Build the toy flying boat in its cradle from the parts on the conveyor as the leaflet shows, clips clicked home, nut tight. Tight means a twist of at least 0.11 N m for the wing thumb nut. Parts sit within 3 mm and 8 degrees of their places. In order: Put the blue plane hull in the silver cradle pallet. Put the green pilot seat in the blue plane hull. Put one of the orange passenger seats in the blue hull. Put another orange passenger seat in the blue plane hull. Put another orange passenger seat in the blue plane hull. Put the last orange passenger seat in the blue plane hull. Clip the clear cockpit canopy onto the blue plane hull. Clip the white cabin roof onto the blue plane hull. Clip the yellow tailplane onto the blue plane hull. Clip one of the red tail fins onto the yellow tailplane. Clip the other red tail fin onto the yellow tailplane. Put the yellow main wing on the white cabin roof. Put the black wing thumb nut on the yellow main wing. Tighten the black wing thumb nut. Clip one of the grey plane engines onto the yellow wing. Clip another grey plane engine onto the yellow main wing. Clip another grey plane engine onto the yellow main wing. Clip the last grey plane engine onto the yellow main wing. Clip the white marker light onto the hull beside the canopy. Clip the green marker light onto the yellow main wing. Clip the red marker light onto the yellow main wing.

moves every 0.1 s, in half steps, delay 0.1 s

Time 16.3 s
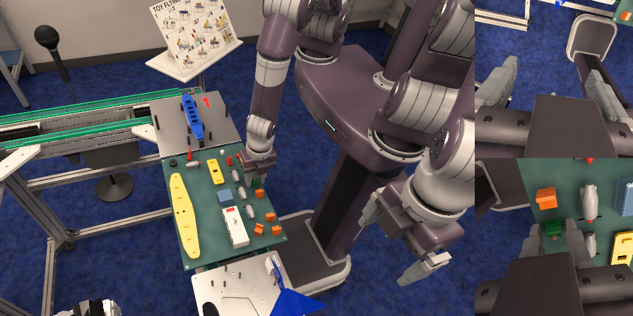C549 R515682387499600500405499469032e523557401 L560614305500600501469499595094e581512351

R501498503500500500500
hold
hold
hold
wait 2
R500498504
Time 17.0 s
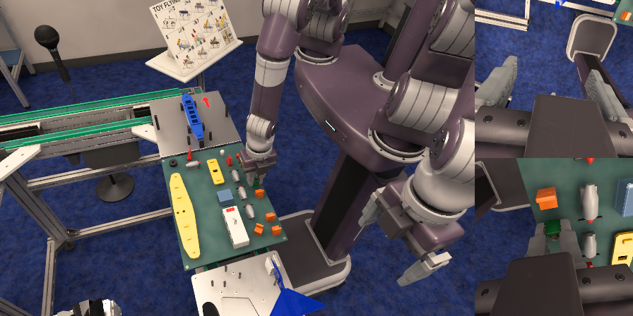C549 R515682387500600500405499469019e523557401 L560614304500600501469499595094e581512351

hold
hold
hold
R497476507
R490452517
R474444543
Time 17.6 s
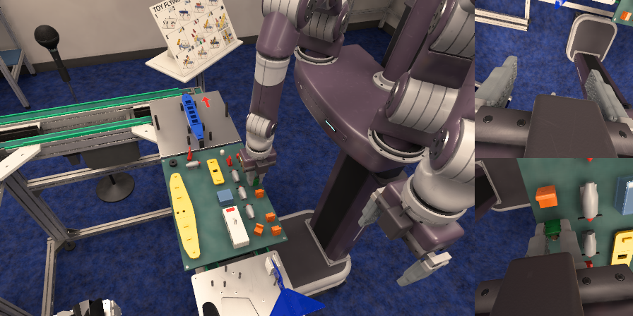C549 R515680388499600499405499469019e523555402 L560615304500600501469499595094e581512351

R457454568
R445470585
R440486592
R437496593
R439500593
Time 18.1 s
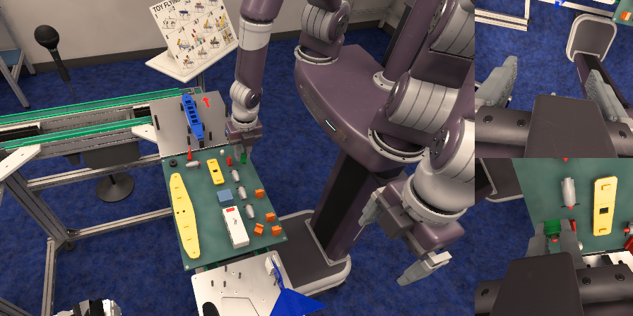C549 R503671404500600499405499468019e515545416 L560614305500600501469499595094e581512351

R439500593
R439500593
R438500595
R438500595
R438500595
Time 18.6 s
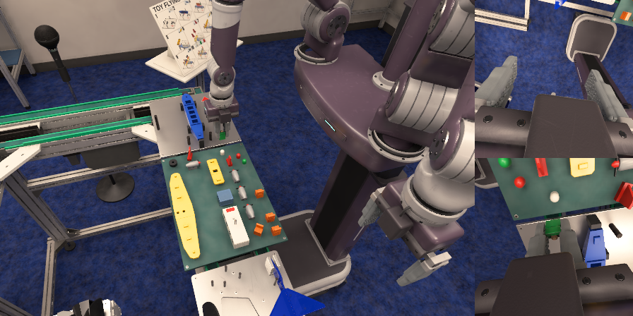C549 R487671428500600499405499468019e503545435 L560614305500600501469499595094e581512351

R439500593
R439500593
R439500593
R439498593
R442500592
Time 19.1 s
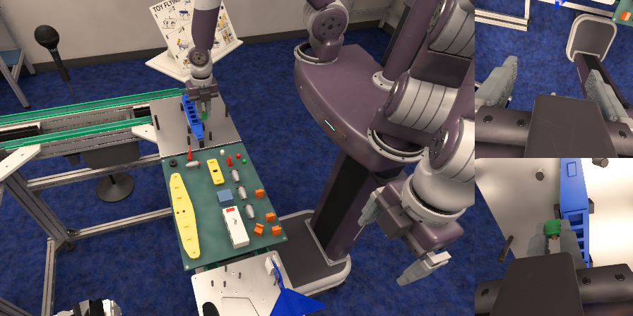C549 R471671452500600499405499468019e496548454 L560614305500600501469499595094e581512351

R445500585
R453500573
R465498555
R477498538
R489498519
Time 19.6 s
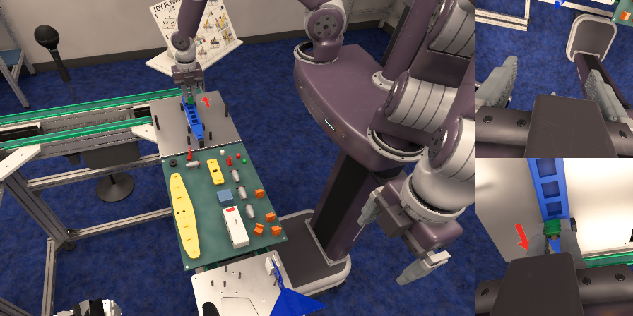C549 R458671472500600499405500469019e492553467 L560614305500600501469499595094e581512351

hold
hold
hold
hold
hold
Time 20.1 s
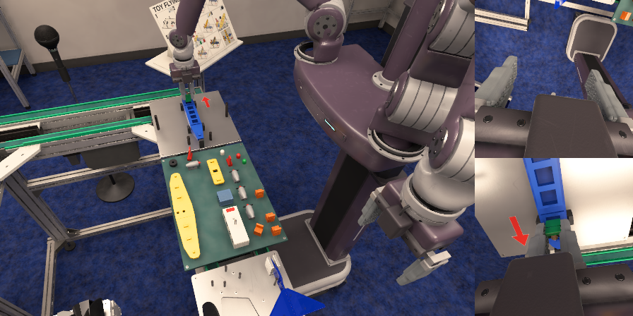C549 R456671474499600500405499469019e492553469 L560614305500600501469500595094e581512351

R503500499
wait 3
R503500499500502500500
R503504499
R502506501
R502504501
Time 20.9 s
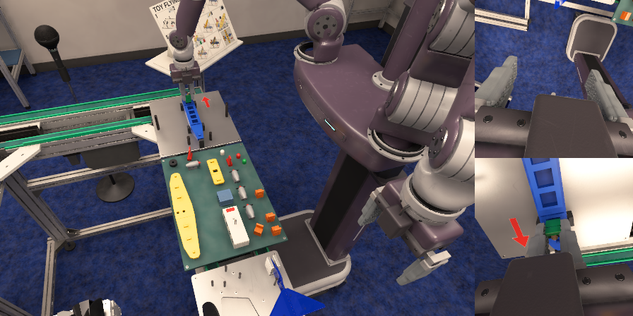C549 R457672474500600500405500469019e491554469 L560614305500600501469500595094e581512351

R502504501
R502506501
R502510501
R502514501
R502512501
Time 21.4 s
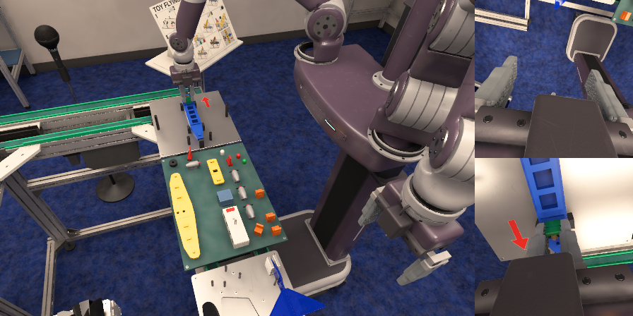C549 R457673474500600500405500469019e491556469 L560614305500600501469500595094e581512351

R502508501
R502502501499500502500
hold
hold
hold
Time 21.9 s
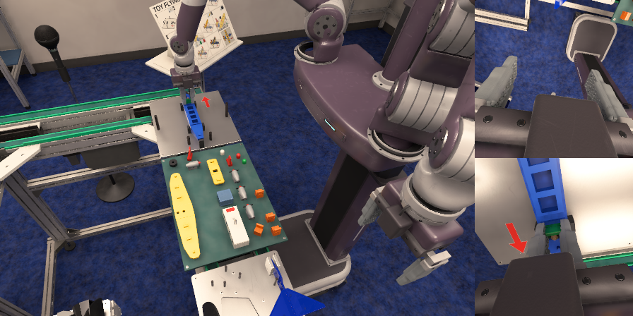C549 R457676474499600500405499469019e490557469 L560614305500600501469500595094e581512351

R503500499500500500515
R503500499500500500504
R504494500
R502472501
R503446497
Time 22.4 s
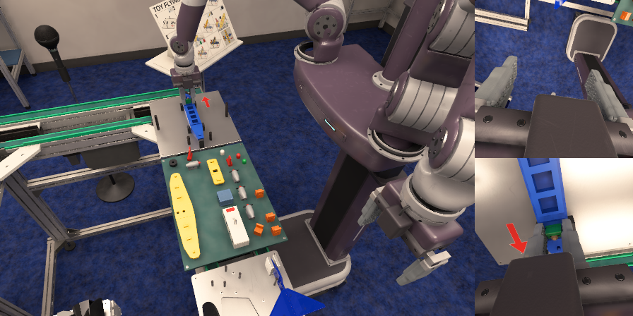C549 R457675474499600500405499469023e490557469 L560614305500600501469500595094e581512351

R515432480
R529432458500500500511
R547454433
R559480415
R563494406e514474438 Le500502500
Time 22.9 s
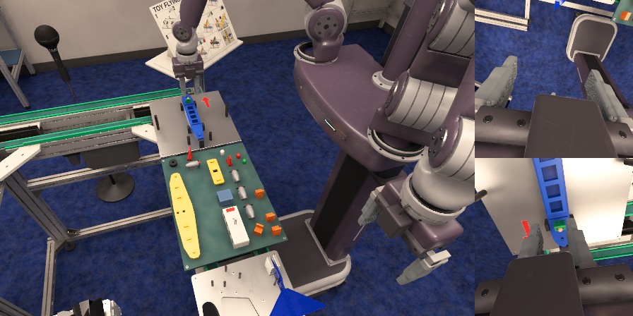C549 R462661466498600500405498469034e497544463 L560614305500600500469500595094e581512351

R564498404
R563500406
R563500406
R566500405
R566498405
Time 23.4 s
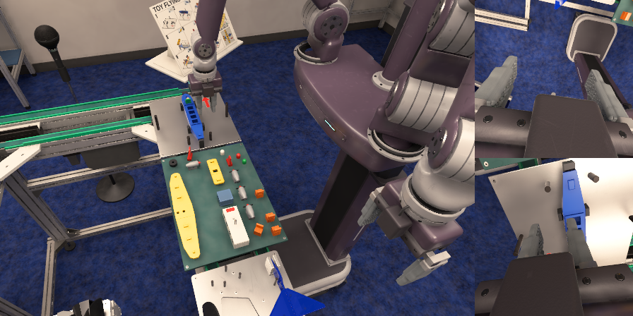C549 R477661441498600500405499469034e503538446 L560614305500600500469500595094e581512351

R563498406
R563500406
R563500406
R565500406
R566500405
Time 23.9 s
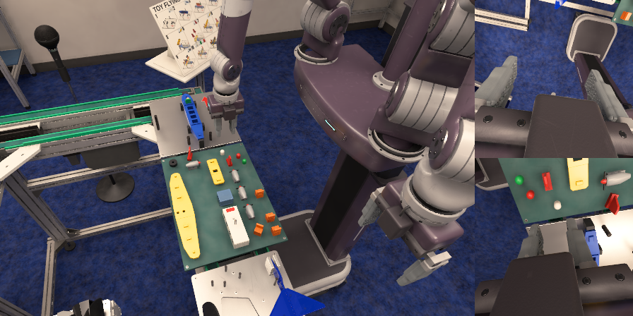C549 R493661416498600500405499469034e512537427 L560614305500600501469500595094e581512351

R566500405
R563500406
R562502405
R563510407499498497500
R560522413
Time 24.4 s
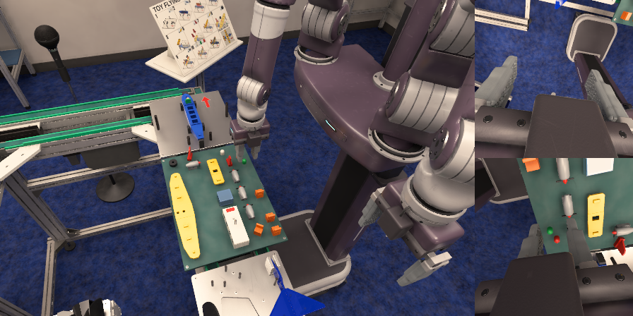C549 R510661391498600500405499469034e525539411 L560614304500600501469500595094e581512351

R542546440
R519566471
R506562492
R503544499
R503522503
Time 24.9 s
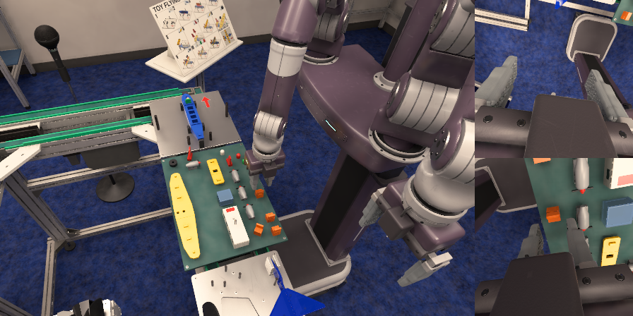C549 R518674377500600501405500469034e529552398 L560615304500600501469499595094e582512352

R501508503
hold
hold
hold
hold
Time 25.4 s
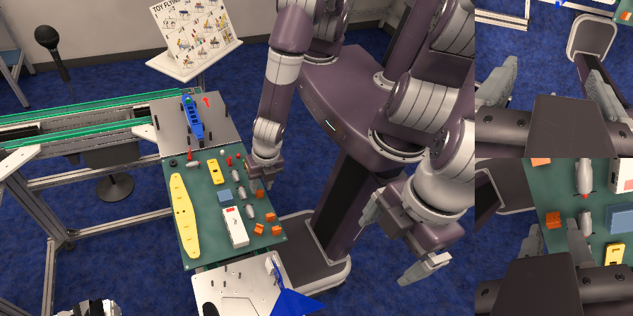C549 R518676377500600500405500469034e529553398 L560615304500600501469499595094e581512352

hold
R500498504
hold
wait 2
R501512503
R504524502498502499500
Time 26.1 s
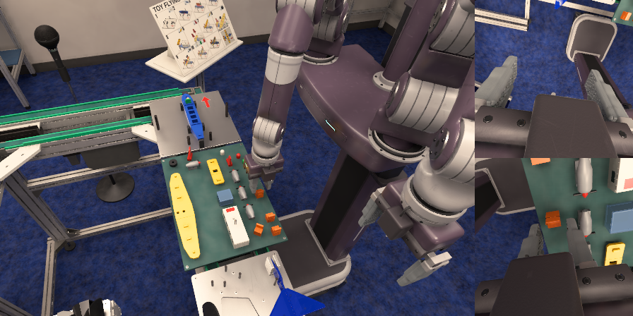C549 R518677377500600500405500469034e529554398 L560614305500600501469499595094e581512352

R504526502
R501520503
R501514503
R501506503499500502500
hold
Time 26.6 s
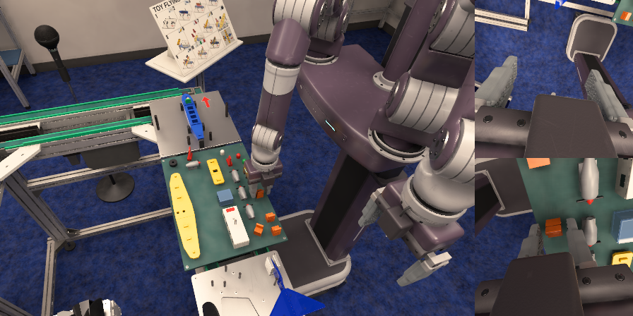C549 R518682377500600499405500469034e528558396 L560615304500600501469499595094e581512352

hold
hold
R501500503500500500475
hold
hold
hold
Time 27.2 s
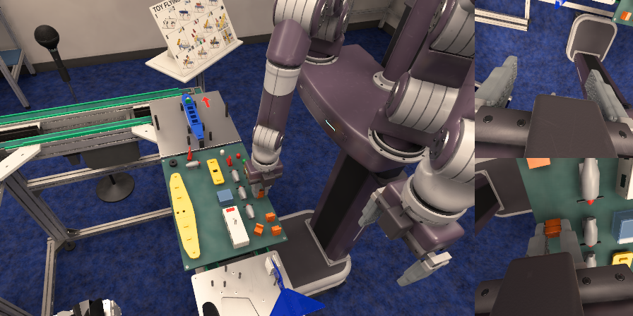C549 R518682377499600499405499469019e528558396 L560614304500600501469499595094e581512352

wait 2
R496474509
R489450519
R473444543
R456454570
R444470587
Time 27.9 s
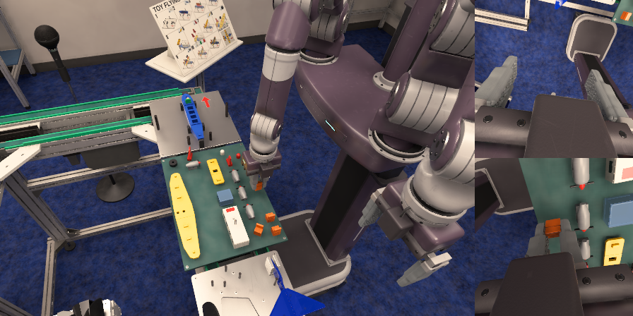C549 R514673383499600499405499469019e524548404 L560615304500600501469499595094e581512352

R438486591
R437496593
R438500595
R438500595
R438498595
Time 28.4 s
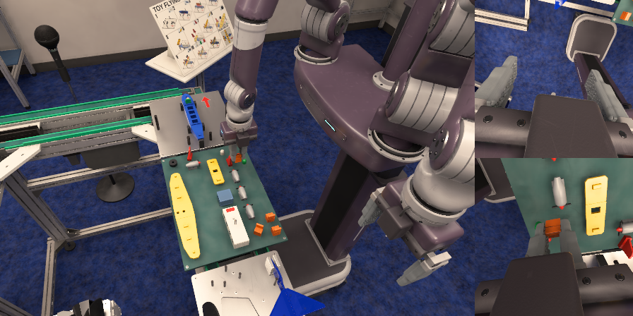C549 R499671407500600499405499469019e510546420 L560615304500600501469499595094e581512351

R438498595
R438500597
R438500597
R438498595
R438498595
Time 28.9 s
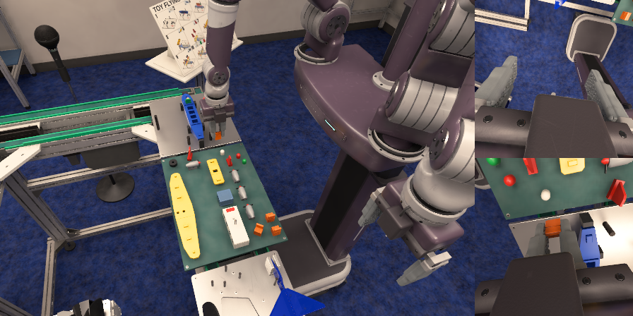C549 R482671431500600499405499469019e500546440 L560614305500600501469499595094e581512351

R438500595
R438500595
R439500593
R442498586
R452498575
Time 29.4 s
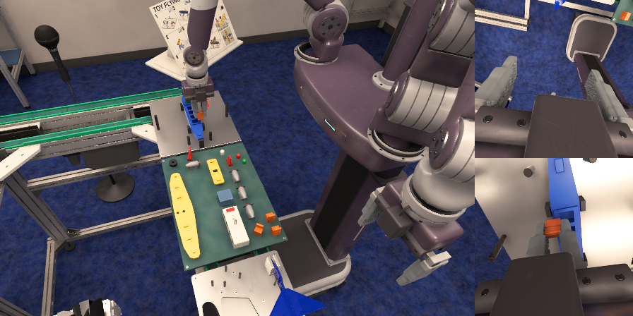C549 R466671455500600499405499469019e494550458 L560614305500600501469499595094e581512351

R464498556
R477498538
R487498520
R497498507
hold
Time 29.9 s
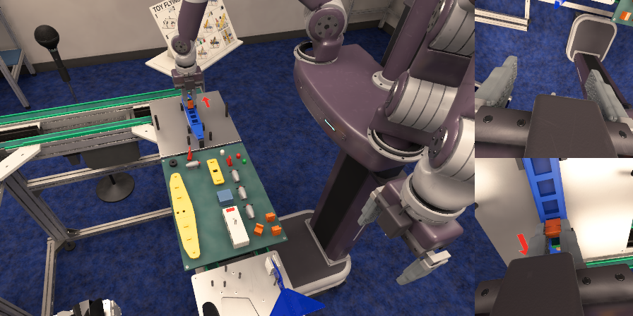C549 R459671466499600499405499469019e492552463 L560614305500600501469500595094e582512351

hold
hold
hold
R503498499
hold
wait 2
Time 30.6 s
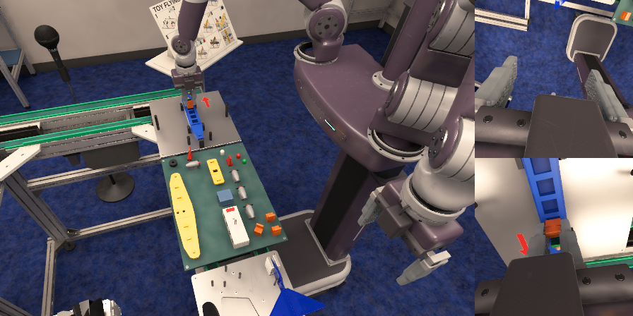C549 R459671465499600500405499469019e492552463 L560614305500600501469500595094e581512351

R502502501
R502506501
R502506501
R502504501
R502506501
R504508502
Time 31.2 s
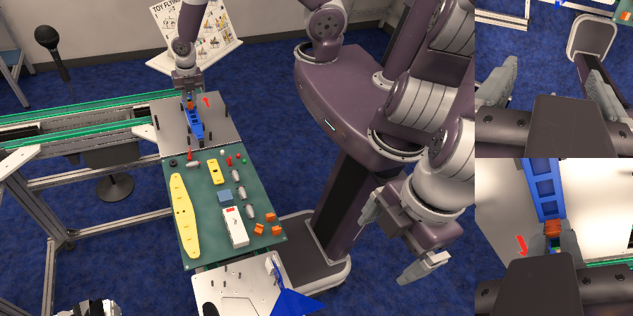C549 R459672465499600500405499469019e492553463 L560614305500600501469500595094e581512351

R502510501
R502510501
R502510501
R502508501
R502504501
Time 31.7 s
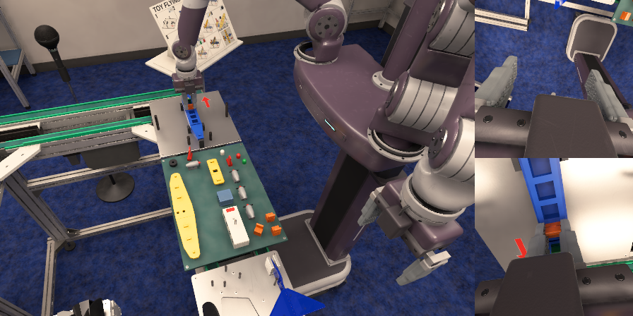C549 R459675465499600500405499469019e491555463 L560614305500600501469500595094e581512351

hold
hold
hold
R502500501500500500514
R502500501500500500504
R502486501
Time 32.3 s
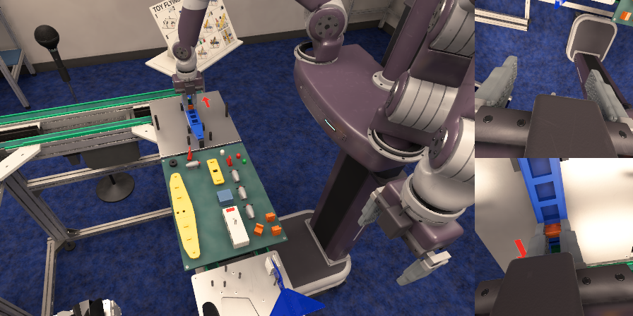C549 R459676465499600500405499469024e490556463 L560614305500600501469500595094e581512351

R502460501
R509440489
R524434465
R540446439500500500511
R551470420
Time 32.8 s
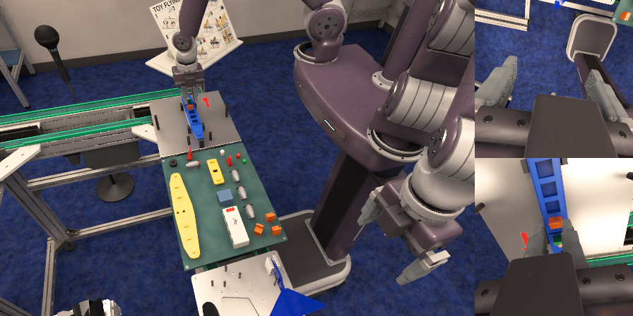C549 R461665462499600500405499469023e495547461 L560614305500600500469500595094e582512351

R558490408
R562498403
R562500403
R562500405e520490430 Le500502500
R563500406
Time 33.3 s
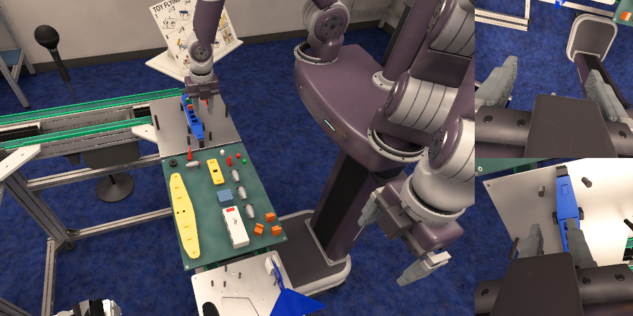C549 R475662439498600500405499469034e502540445 L560614305500600501469500595094e581512351

R564500404
R562500403
R562500403
R562500405
R562500405
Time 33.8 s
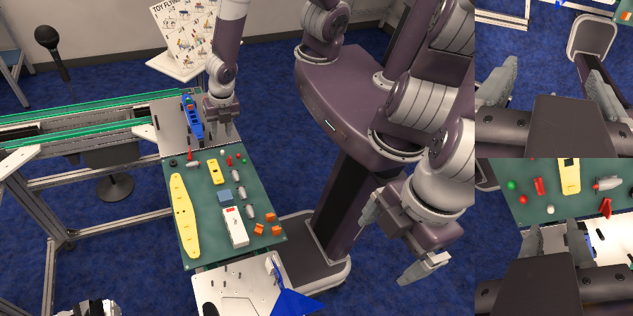C549 R492662411498600500405499469034e513539423 L560614305500600501469500595094e582512352

R563500406
R563500406
R562500405
R562498405
R562500405
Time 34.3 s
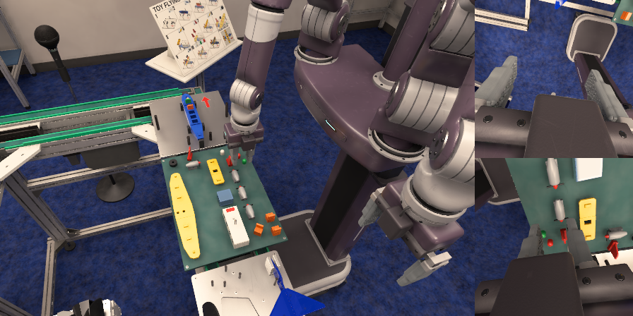C549 R507662386499600500405499469034e526541408 L560614304500600501469500595094e582512352

R562500405
R562504405
R561512407
R549532423
R532556453
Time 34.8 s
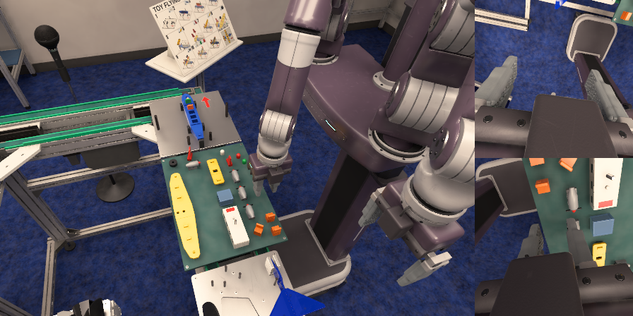C549 R522663361499600500405499469034e537549395 L560614304500600501469500595094e582512352

R515564480498500499500
R506552496
R502532501
R501514503
hold
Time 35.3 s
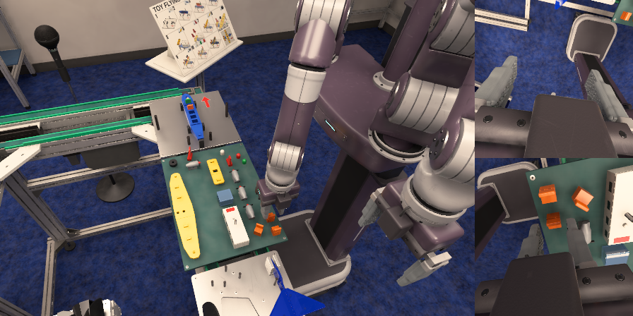C549 R525675356499600500405499469034e537558391 L560614305500600501469499595094e582512352

hold
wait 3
R500498504
hold
hold
hold
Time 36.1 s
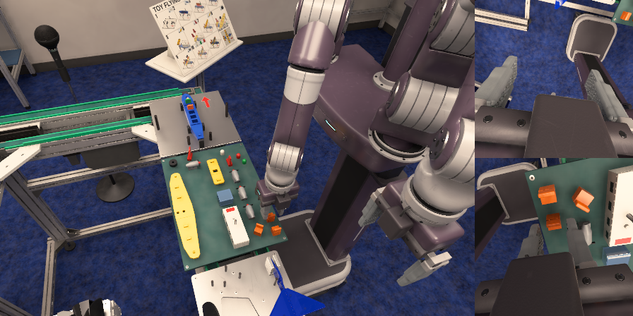C549 R525676357499600500405499469034e537559391 L560614305500600501469499595094e582512352

R501512503
R501524503500498500500
R501526503
R501520503
R502512501
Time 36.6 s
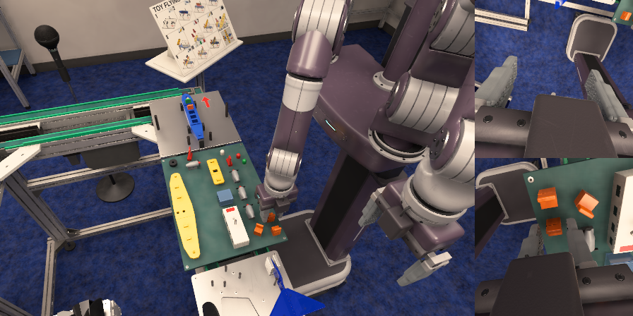C549 R525681357499600500405499468034e536563389 L560615304500600501469499595094e582512352

R502506501
hold
hold
R501498503500500500475
hold
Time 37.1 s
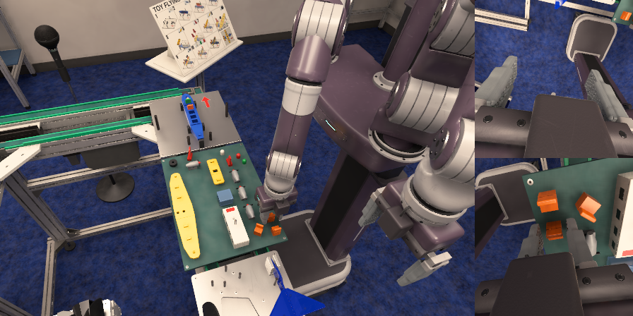C549 R525682357499600500405499469022e536564389 L560614305500600501469499595094e582512352

hold
hold
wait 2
R499472506
R494448515
R475444542
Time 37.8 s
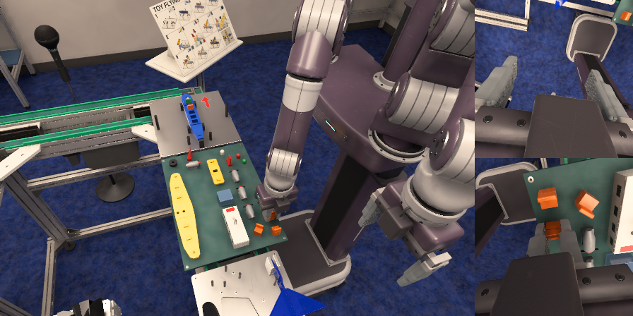C549 R525678357499600499405499468019e536562389 L560615304500600501469499595094e582512352

R457454573
R444472591
R439488598
R439498600
R441500599
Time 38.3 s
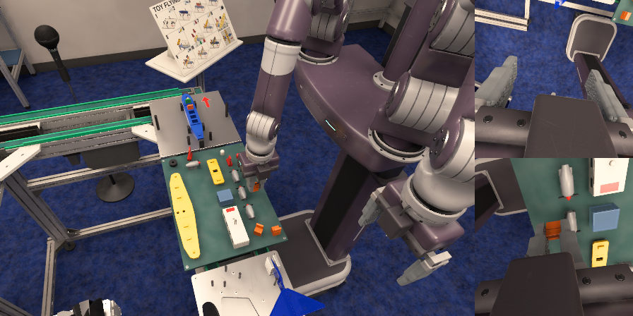C549 R512671377500600499405499468019e528550400 L560614305500600501469499595094e582512352

R441500599
R440498601
R440500601
R440500601
R440500601
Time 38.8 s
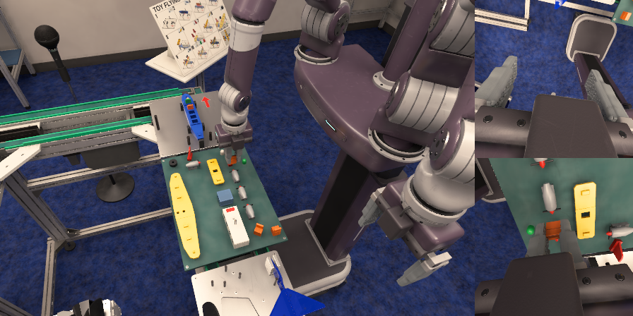C549 R497671402500600499405499468019e514547415 L560614305500600501469499595094e582512352

R440498601
R440498601
R439498600
R439500600
R441500599
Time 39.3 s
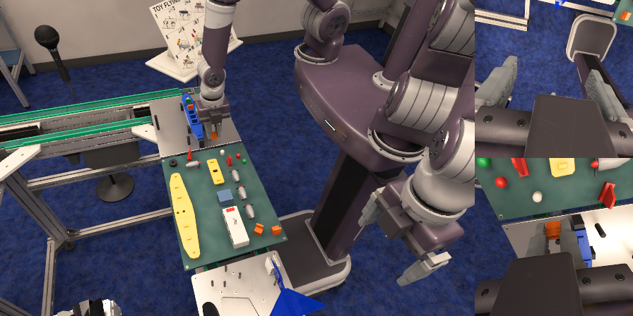C549 R481671427499600499405499468019e501547433 L560614305500600501469499595094e582512351

R441500599
R441498599
R444498591
R452500579
R463500560
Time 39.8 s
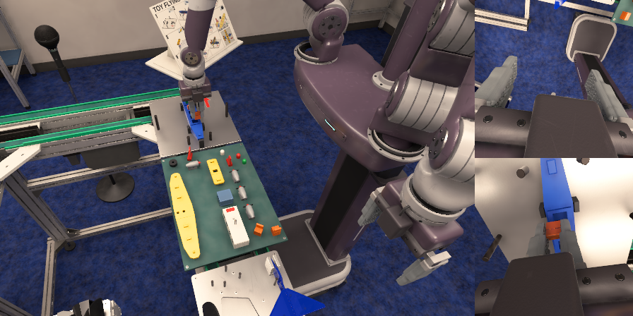C549 R466671451499600499405499468019e494549452 L560614305500600501469499595094e582512351

R476498540
R489498521500500500500
hold
hold
hold
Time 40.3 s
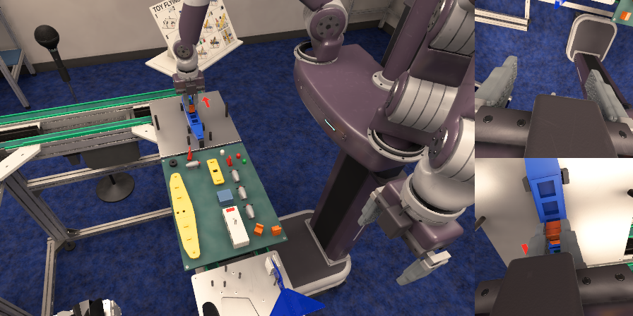C549 R461671459499600500405499469019e492551459 L560614305500600501469499595094e582512352

hold
hold
R503498499
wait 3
R502502501
R504506502502502501500
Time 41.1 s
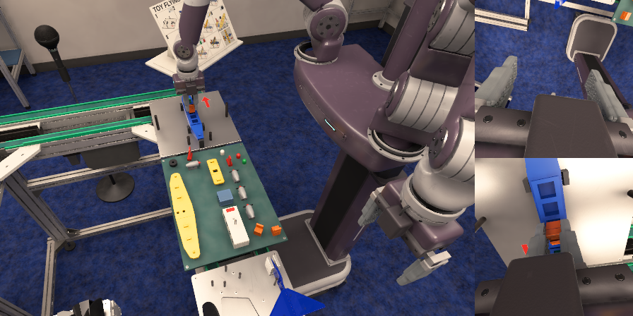C549 R461671458499600500405499469019e493551459 L560614305500600501469500595094e582512352

R504506502
R502504501
R502506501
R502508501
R502510501
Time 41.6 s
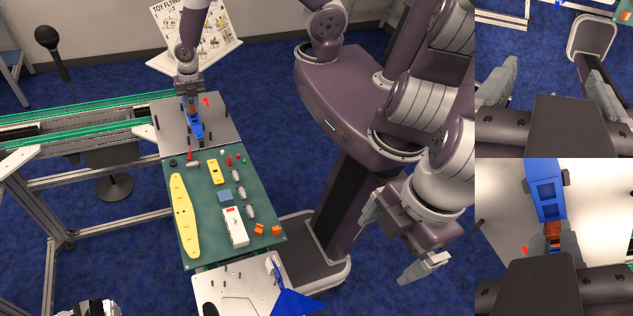C549 R462673459499600500405499469019e492552458 L560614305500600501469500595094e582512352

R502510501
R502510501
R502508501
R502504501
hold
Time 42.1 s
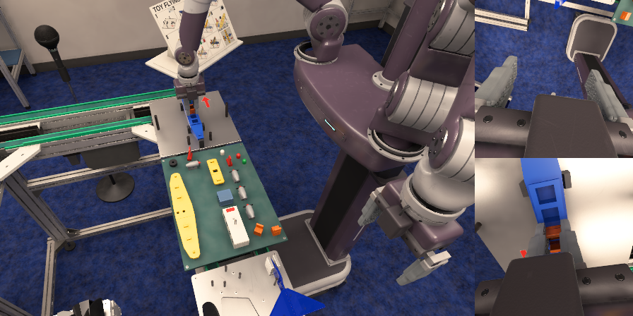C549 R461676459499600500405499469019e491555458 L560614305500600501469500595094e582512352

hold
R502500501500500500515
R502500501500500500504
R502486501
R504460502
R507438490499502502500
